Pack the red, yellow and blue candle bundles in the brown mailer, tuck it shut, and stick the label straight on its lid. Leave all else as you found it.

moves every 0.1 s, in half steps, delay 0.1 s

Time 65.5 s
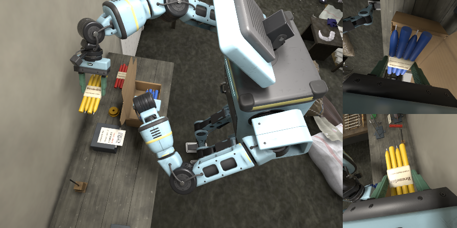C563 R448672358494584446401500511061e517629428 L498720376508587548401500516061e532697287

B491479490
B493483493
B495488495
B497493497
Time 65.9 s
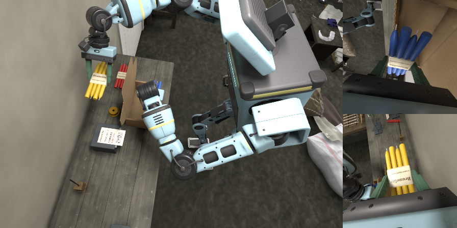C563 R451672370492584446401500513061e521629438 L502720387509588548402500518061e533697297

hold
hold
hold
hold
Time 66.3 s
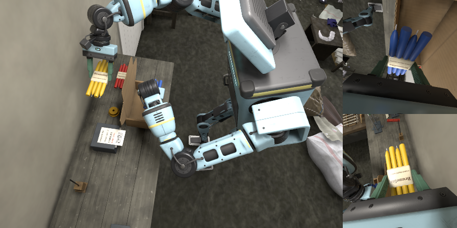C563 R451672370492584446401500513061e522629439 L502720387509587548402500518061e533697297

hold
L482516500500498500500
L463536499500494500500
L460560497500494500500
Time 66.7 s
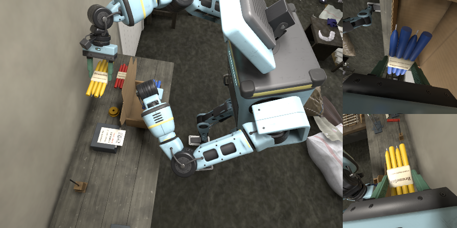C563 R451672370492584446401500514061e522629439 L498724387508587548401500516061e533698298

L466580496500494500500
L479588499
L490586500
L494576499500500502500
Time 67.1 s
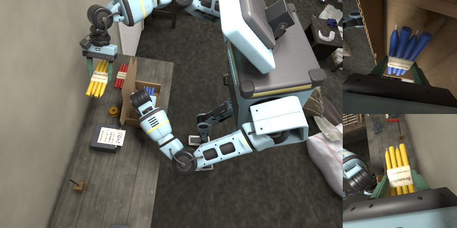C563 R451672370492584446401500514061e522629439 L492744387507587548401501514061e537704301

L496558499
L498542500
L500530500500500500516e502504501
L502518500
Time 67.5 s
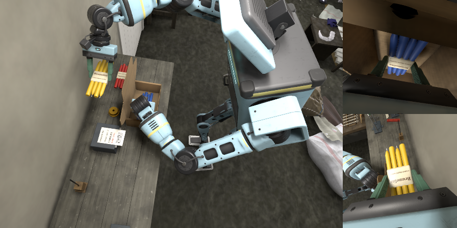C563 R451672370492584446401500514061e522629439 L492753387507587548401500514072e539707302

hold
hold
hold
hold
L500476500
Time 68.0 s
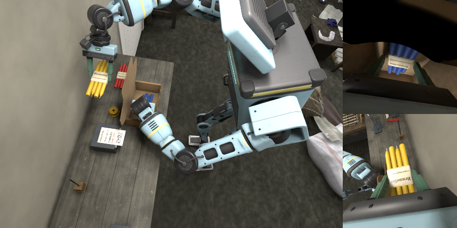C563 R451672370492584446401500514061e522629439 L492753387507587548401500514077e539707302

L500452500
L498428500
L500416498500502502500
L501420487504518516500
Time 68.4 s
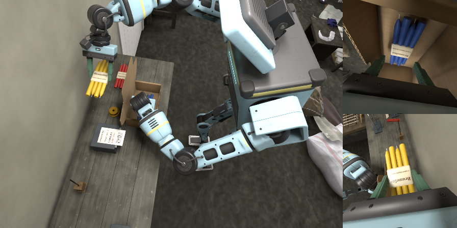C563 R451672370492584446401500514061e522629439 L492739387506587549401499514077e536703300

L502432473507536529460
L502438456508546535460
L499438445507550537465
L493442438505550538500e510468438
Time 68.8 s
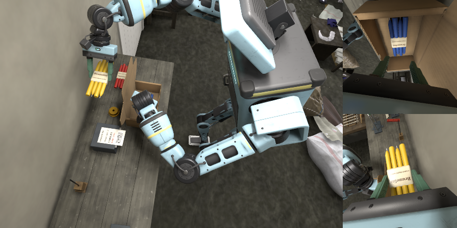C563 R451672370492584446401500514061e522629439 L492724378500585552414473544041e537698289

L491446436504548536500
L485450436504550536500
L481458439503550536500
L475462440503550536500
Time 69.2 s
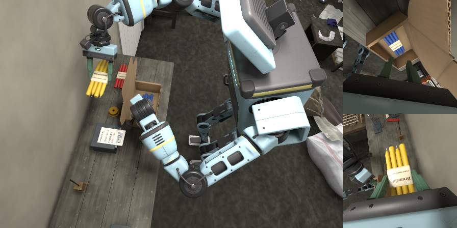C563 R451672370492584446401500514061e522629439 L488712362495583556451449571035e540692278

R504498499 L474468442501550537500
R524498498 L471474447501550537500
R547496499 L468478452500550535500
R571494504 L469484458500546533500
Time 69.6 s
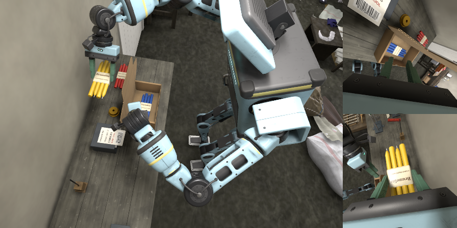C563 R456672370492584446401500514061e523624444 L482707352494581558490441580035e541688273

R585496504 L471488466499544531500
R596500508 L470492468498546533500
R602508515 L468492469498548535500
R602524523e534468564 L466494471498550535500
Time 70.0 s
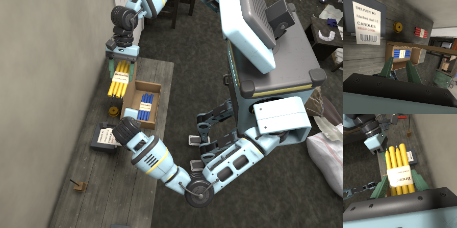C563 R476673372491584446401499514061e531612458 L476705345494580560533445577035e541686272

R595540529e524490564 L468498477498550535500
R578562533e513506554 L469502481498552535500
R555578532e500522543 L472502484498552533500
R535596527e486536528 L476504487498552533500
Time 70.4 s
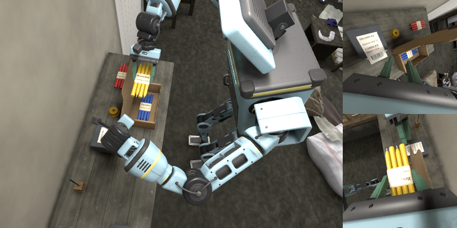C563 R492686379491584447401499514061e534613470 L469705340497579561572459556035e538684275

R520602522 L479504491498552533500
R509606519 L486506493498552533500
R502606516 L491506498497554532500
R496604511 L496506501497554530500
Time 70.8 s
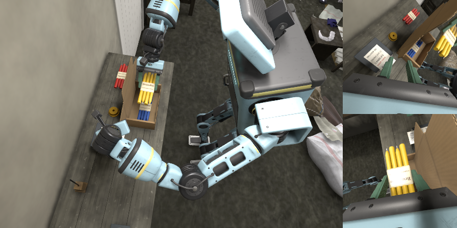C563 R495709383492584447401500514061e529622471 L466706339501580560596481522035e535683279

R492602508498500500500 L501506506496552528500
R493588506 L504508507495544524500
R495566505 L505508505498534517500
R498536500500500500500 L503504503498520509500
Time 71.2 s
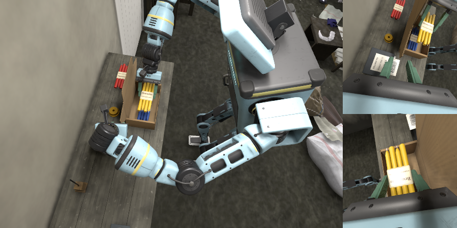C563 R493729384492584446401500514061e523633468 L466708340507582557599500488035e533682282

R500514500 L502502501
hold
L500502500500500500500
hold
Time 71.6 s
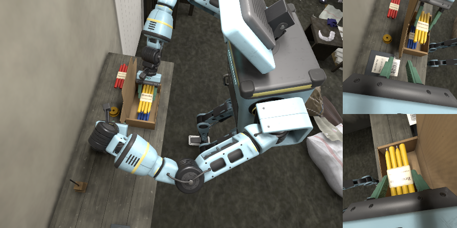C563 R493730384492584446401500514061e523634468 L466708340508582556599500486035e532682283

L500500500
R496510499
R492528500500498500500
R492550500
R490564500
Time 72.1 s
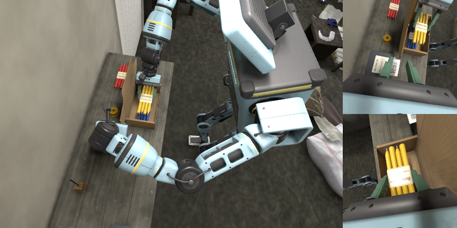C563 R492736384493584446401500513061e521640467 L466708340508582556599500486035e532682283

R492560502
R494546501
R498532500
R500526500500500500516
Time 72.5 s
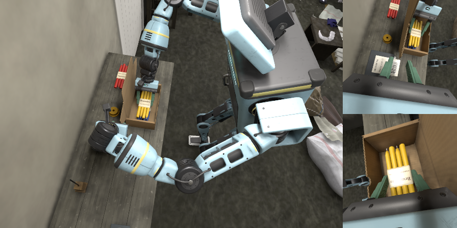C563 R490747384493584446401500513061e519649466 L466708340508582556599500486035e532682283

R500518500
hold
hold
hold
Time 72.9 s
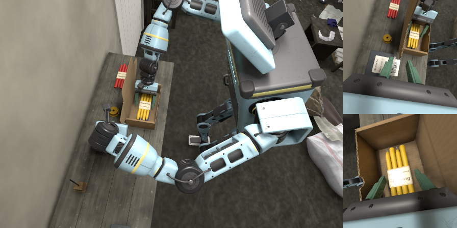C563 R490749384493584446401500513077e519651465 L466708340508582556599500486035e532682283

hold
R500496500
R500476500
R500450502
R506426509497500497500e515454529
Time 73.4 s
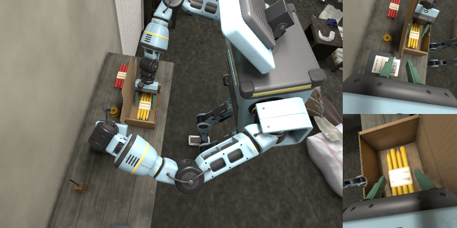C563 R491742384493584446401500513077e520646466 L466708340508582556599500486035e532682283

R515414521494498493511
R528422547494498491500
R539438575493498489500
R542452589492498492500
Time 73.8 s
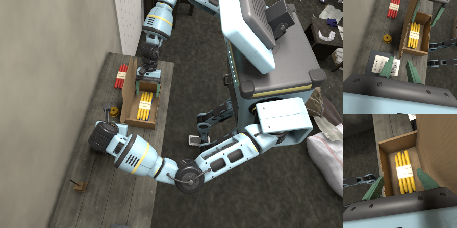C563 R496727394498582442401506512088e528639483 L466708340508582556599500486035e532682283

R539460595494498493500e574530620
R530468600497498495500e580542612
R519476606497498495500e582532593 Le501496496
R505486608
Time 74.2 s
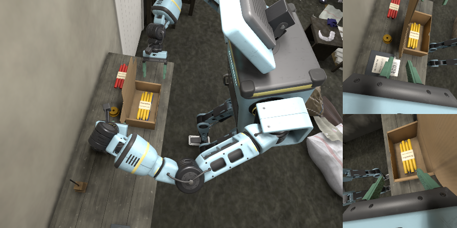C563 R503719419503579439401511510088e545646507 L466708340508582556599500486035e532682283

R486490606
R460504598501500498500
R436512585
R414520564504500501500e471510480
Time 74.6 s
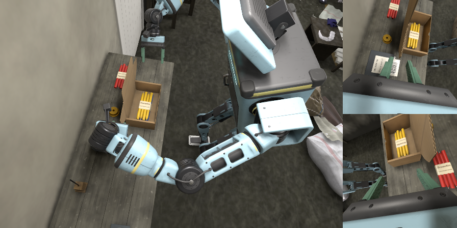C563 R495719437503579438401512510088e553650514 L466708340508582556599500486035e532681282

R399524543507502502500e448508461
R392526522507502504500e434512446
R391532508508502506500
R394540495511502510500
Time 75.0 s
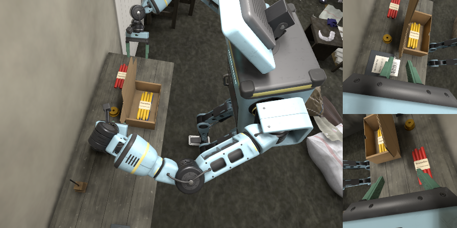C563 R473724443501581442401509511088e540653503 L466708340507582556599500486035e532681282

R404548486511504510500
R432546483511504510500
R462542487509502510500
R484526494
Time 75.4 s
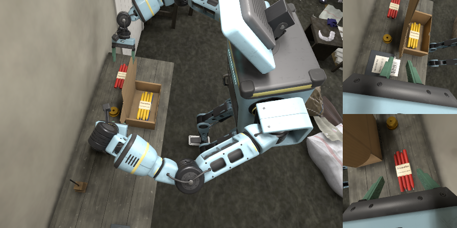C563 R458734440494585447401502513088e530660491 L466708340508582556599500486035e532681282

hold
R498500499
hold
R500504498
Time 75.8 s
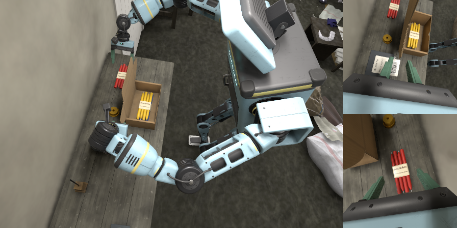C563 R457735440493585448401500513088e530660491 L466708340508582556599500486035e532681282

R500518492
R499536486
R500552482
R497558480502500501500
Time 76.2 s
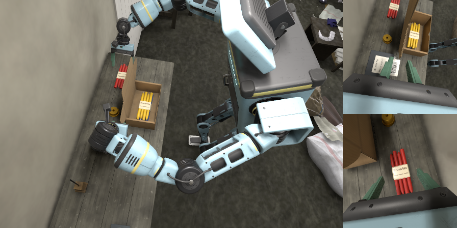C563 R457742437493585448401500513088e529665488 L466708340508582556599500486035e532681282

R498552482e488524474
R499542488
R500534490
R500530492
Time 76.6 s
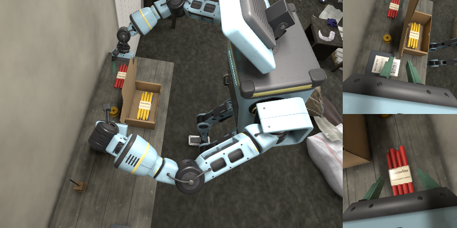C563 R457752434493585448401500513088e527670483 L466708340508582556599500486035e532681282

R499516494
R500506498
hold
R500500500500500500465
hold
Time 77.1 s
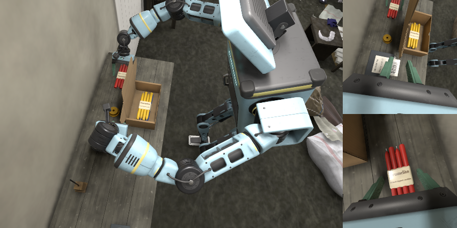C563 R457754433493585448401500513088e526672482 L466708340508582556599500486035e532681282

hold
hold
hold
hold
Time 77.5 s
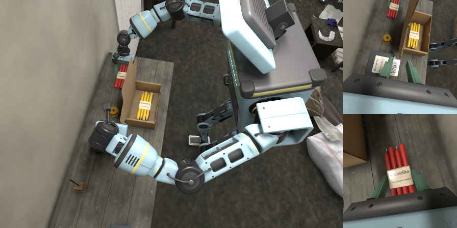C563 R457754433493585448401500513061e526672482 L466708340508582556599500486035e532681282

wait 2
R500478500
R503456503
R523450519498500500500
R553458533495502497500
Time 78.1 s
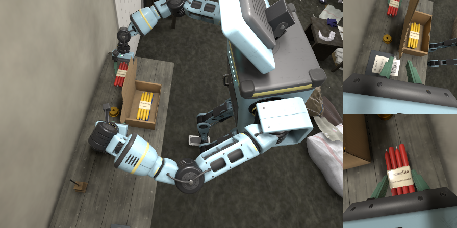C563 R460746436493585448401500514061e528666487 L466708340508582556599500486035e532681282

R575466546
R586474551498502499500e563460584
R595476551498502499500e571464580
R598476547497502497500
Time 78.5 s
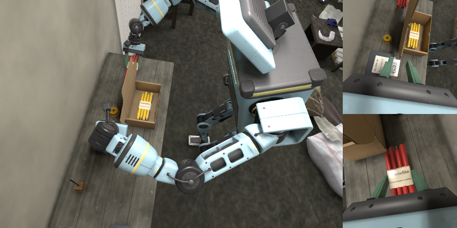C563 R476741446492584447401501516061e542658505 L466708340508582556599500486035e532681282

R597474543e589490571
R599474536498500499500e594500566
R599470517498500499500e596506557
R595466492498500499500
